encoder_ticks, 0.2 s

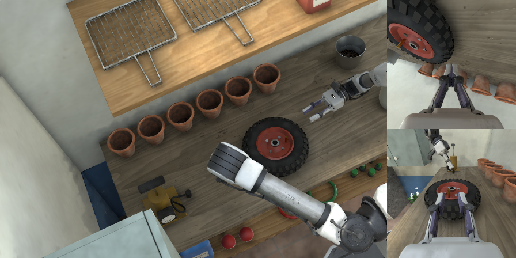R joints 89 -7 59 88 -84 30, 608 37 138, -9 99 -11, 100 9 0, 30. L joints 122 36 107 107 -18 -145, 577 357 127, 50 -35 -79, 18 94 -31, 0. Torso joints 745. Camera -211 632 1750, 52 -9 -85, -40 -91 -15
3061,1968,2720,3054,1097,2387,30,3432,2457,3268,3271,1842,395,0,745

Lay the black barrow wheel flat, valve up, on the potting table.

2985,1970,2629,3046,1104,2403,30,3355,2430,3234,3315,1786,362,0,745
